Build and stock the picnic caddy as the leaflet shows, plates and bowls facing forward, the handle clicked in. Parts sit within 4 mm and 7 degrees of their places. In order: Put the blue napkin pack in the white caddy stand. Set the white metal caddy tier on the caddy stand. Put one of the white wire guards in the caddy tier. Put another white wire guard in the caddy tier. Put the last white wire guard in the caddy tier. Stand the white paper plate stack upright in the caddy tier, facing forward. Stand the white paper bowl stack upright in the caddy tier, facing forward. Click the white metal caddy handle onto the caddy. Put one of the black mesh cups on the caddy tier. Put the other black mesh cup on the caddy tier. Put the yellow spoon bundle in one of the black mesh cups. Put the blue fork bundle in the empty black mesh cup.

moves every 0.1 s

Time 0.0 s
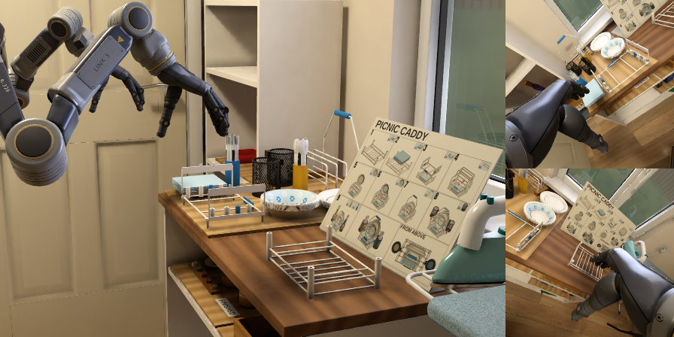C513 R468559590500600500596500527096t515488623i521606624m504606625r487607622l472604602e408559535 L414563692500600500404500473096t515512623i521394624m504394625r487393622l472396602e337556725

R499499500 L499500500
B502502501
R499500499 B508507502
B517515504
B526522506
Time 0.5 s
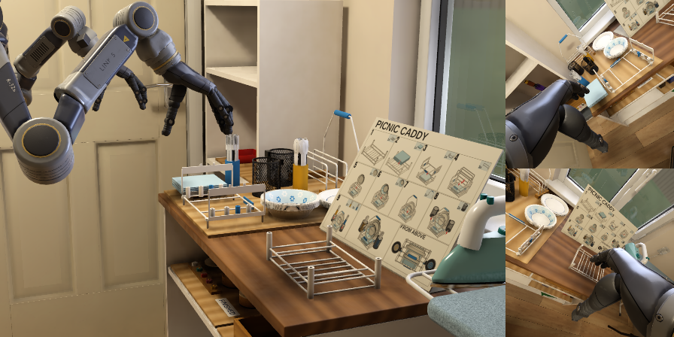C513 R471559596500600501596500528096t515488623i521606624m504606625r487607622l472604602e411559540 L416563697500600501404500472096t515512623i521394624m504394625r487393622l472396602e339556729

B533529508
R501500505 L501501504 B539534509
B544538510
B547541511
B549543512
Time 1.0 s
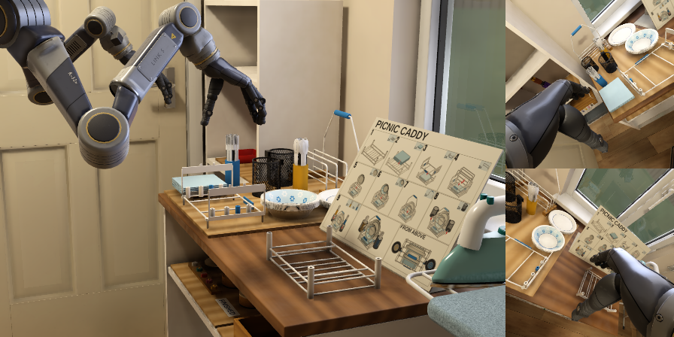C513 R489559628500600500595500531096t515488623i521606624m504606625r487607622l472604602e430559567 L430563727500600500405500469096t515512623i521394624m504394625r487393622l472396602e350556753

B549544512
B549543512
B547541511
B543537510
B537533509
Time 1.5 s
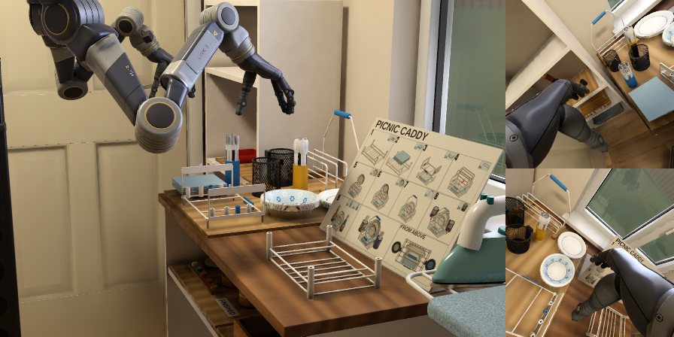C513 R505559661500600500594500535096t515488623i521606624m504606625r487607622l472604602e450559600 L442563758499600500406499465096t515512623i521394624m504394625r487393622l472396602e363556783

B531527507
B524521506
B516514504
B508507502
hold
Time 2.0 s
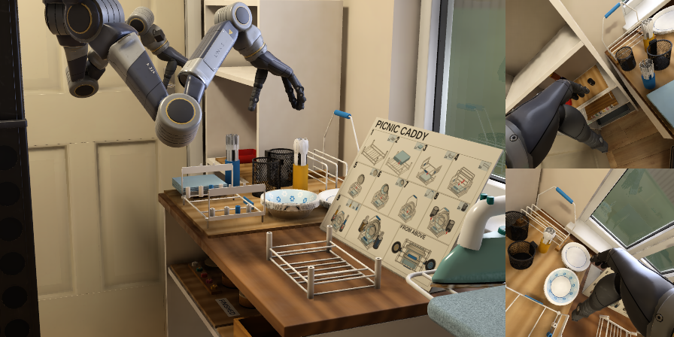C513 R513559677500600500593500537096t515488623i521606624m504606625r487607622l472604602e458559616 L447563773500600500407499463096t515512623i521394624m504394625r487393622l472396602e368556797

hold
hold
hold
hold
Ri500501500
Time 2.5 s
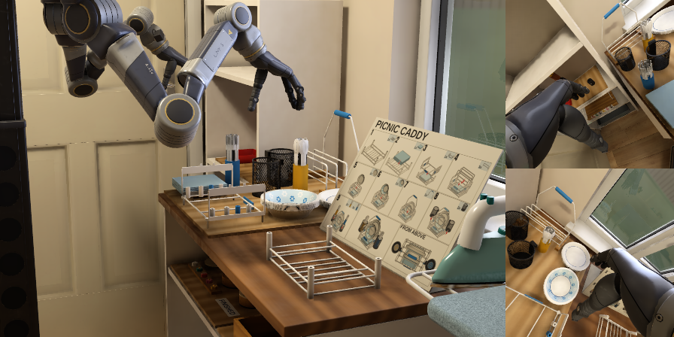C513 R512559677500600500593500537096t515488623i521606624m504606625r487607622l472604602e458559615 L447563772500600500407500463096t515512623i521394624m504394625r487393622l472396602e368556796

Rt500495498i500506497m500503498r500501500
Rt498487494i500514492m500510494r500506497l500503498
Rt500481488i500521486m500518488r500515491l499510493
Rt500482486i500520484m500518487r500516488l499513489
Rt499489490i500512488m500512490r500516487l498514487
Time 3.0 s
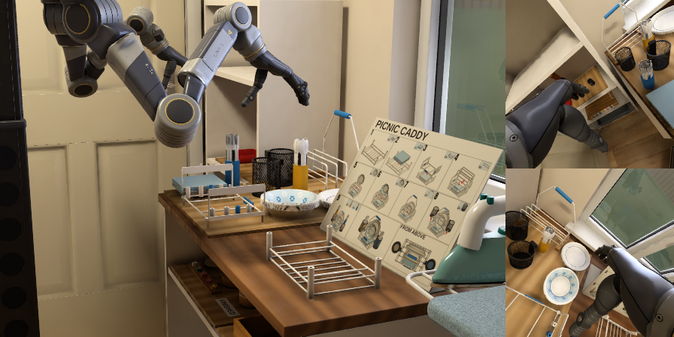C513 R512559676500600500593500537096t515467610i521626610m504625612r487622612l471614595e458559616 L447563772500600500407500463096t515512623i521394624m504394625r487393622l472396602e368556796

Rt500495494m500507494r500510491l499509491
Rr500506495
Rt501499499r500503498l499504496
R497499500t501503504i500496504m500496504r500497503l500502497
R493498505t500505504i500497502m500498501
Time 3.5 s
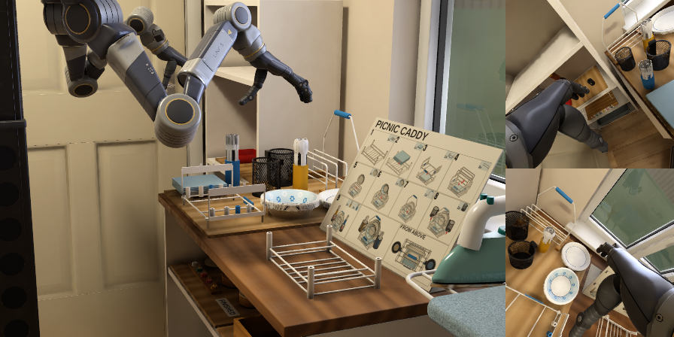C513 R512559677500600500593500537096t515465608i521629608m504629609r487630605l470621588e458559616 L447563772500600500407500463096t515512623i521394624m504394625r487393622l472396602e368556796

R487500512t500501501i500499501m500499501r500499501
R477510521t500505503i500497502m500498501r500499501
R469520529t500515509i500491505m500495503
R464527534t500500501i500501500m500501500
R462530535t500505503i500498501m500499501e487515517
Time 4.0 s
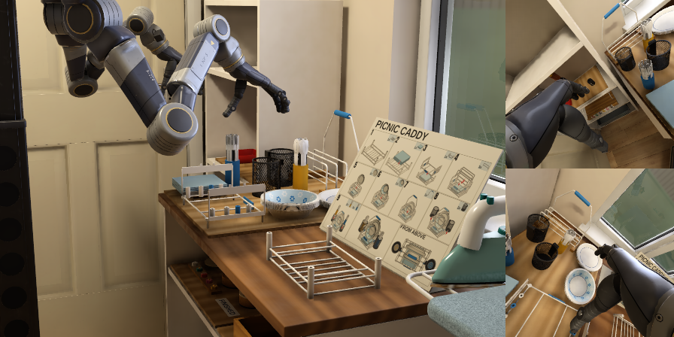C513 R498569692500600500593500537096t515474614i521624611m504626612r487627608l470621587e455565622 L447563772500600500407500463096t515512623i521394624m504394625r487393622l472396602e368556797

R462531535500501501500t500492495i500503499m500501500e488513517
R463532534e486513518
R464536531e481515515
R464539529500501499500e478515512
R465540528e477514511
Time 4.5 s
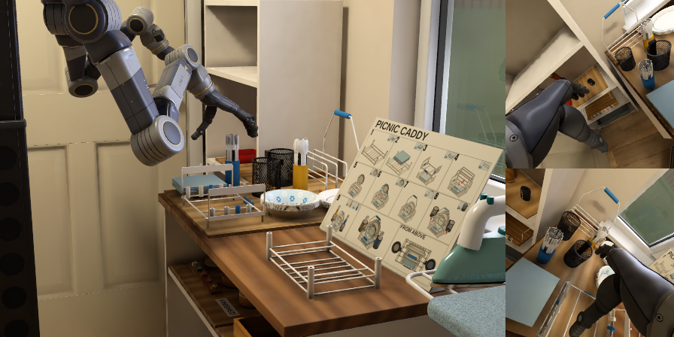C513 R478588710500600499594500535096t515468611i521625611m504626612r487627608l470621587e446573631 L447563772500600500407500463096t515512623i521394624m504394625r487393622l472396602e368556797

R467541527501501498500e477512509
R469542526e480510508
R472540524501500498500e485507509
R478535519e489505507
R485529513e493503505
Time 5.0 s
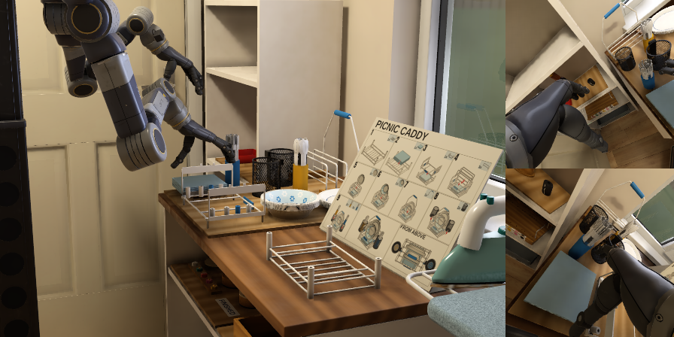C513 R464609723503600500594497534096t515468611i521625611m504626612r487627608l470621587e437577636 L447563772500600500407500463096t515512623i521394624m504394625r487393622l472396602e368556796

R492521506e495502502
R497513501e496502499
R499506499
hold
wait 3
R500499498
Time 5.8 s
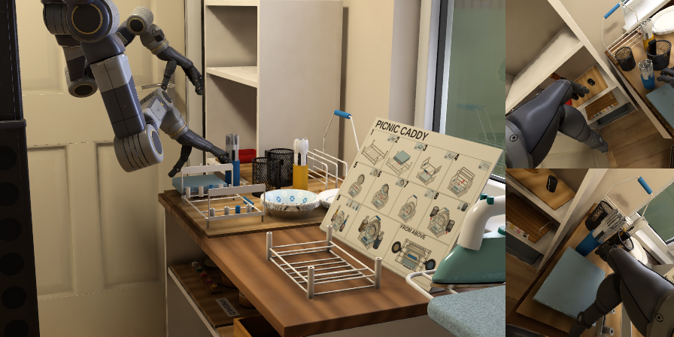C513 R463614724503600500594497534096t515468611i521625611m504626612r487627608l470621587e435578637 L447563772500600500407500463096t515512623i521394624m504394625r487393622l472396602e368556796

R500499497
R499499498
hold
R499499499
hold
R500501499
R500508500
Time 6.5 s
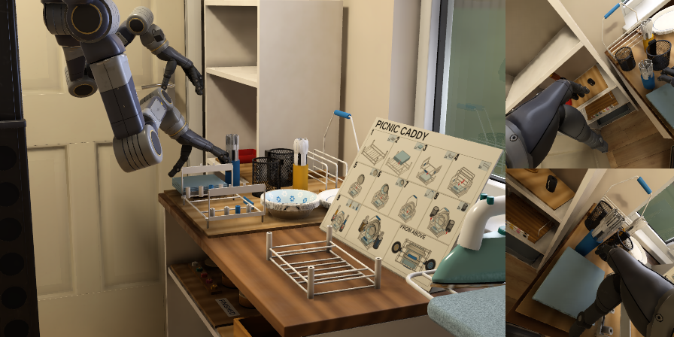C513 R463614724503600500594497534096t515468611i521625611m504626612r487627608l470621587e434578636 L447563772500600500407500463096t515512623i521394624m504394625r487393622l472396602e368556796

R500514501
R500515500
R499512499501500500500
hold
R500501499
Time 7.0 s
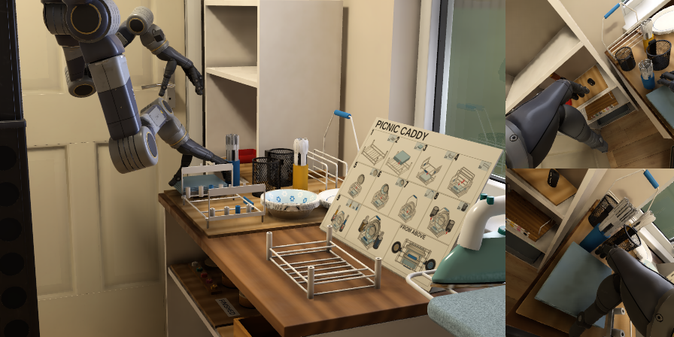C513 R463621724503600501594497534096t515468611i521625611m504626612r487627608l470621587e432579636 L447563772500600500407500463096t515512623i521394624m504394625r487393622l472396602e368556796

hold
hold
Rt500505504i500494505m500495505r500494505l500499502
Rt500510507i500488509m500488509r500488509l501494507
Rt500511507i500487509m500488509r500488509l501493508
Rt500508505i500487508m500487508r500487508l501489509
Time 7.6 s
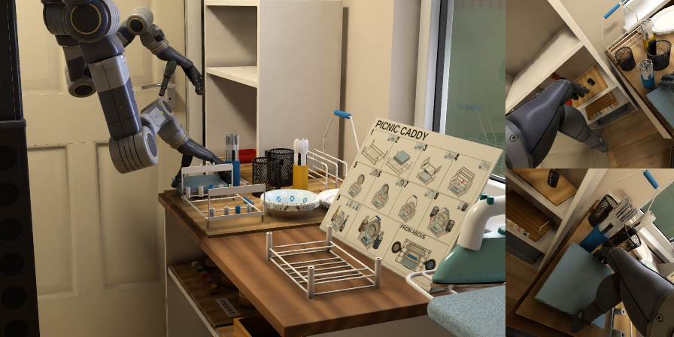C513 R464621724503600501594497534096t515475616i521617618m504616620r487617616l471616593e432579636 L447563772500600500407500463096t515512623i521394624m504394625r487393622l472396602e368556796

Rt501501501i500497501m500500499r500494503l501492507
Rt500501500i500495501m500501498r500498501
Rt499507502i500494501m500501497r500498501
Rt499509504m500498500r500499500
Rt499511504i500487504m500491504r500498501l500497502
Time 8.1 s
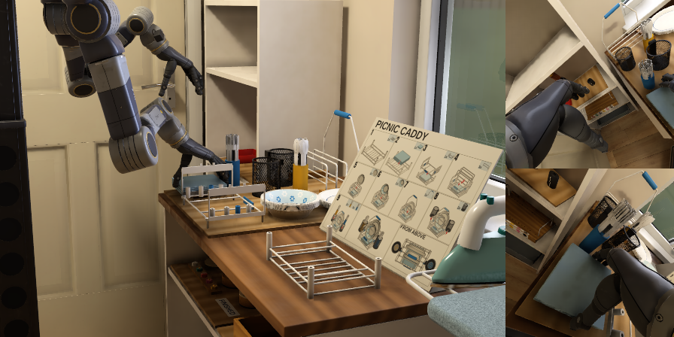C513 R464620724503600501594497534096t515477617i521614620m504615620r487613619l472608600e432579636 L447563772500600500407500463096t515512623i521394624m504394625r487393622l472396602e368556796

Rt500513504l500495503
Rm500493503
Rt499512504r500497501
Rr501496501l500499501
R500499499
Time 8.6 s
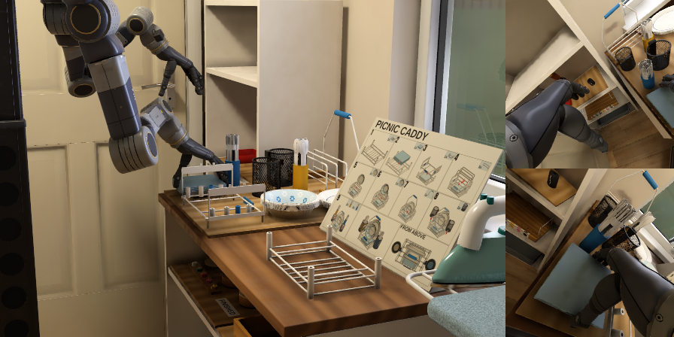C513 R463620724503600501594497534096t515480619i521613620m504613622r488613619l472604603e432579636 L447563772500600500407500463096t515512623i521394624m504394625r487393622l472396602e368556796

R500496499
R500489499
R499479499e510497503
R499467498t497510502i500487505r500497501e515495505
R500458496e517494508
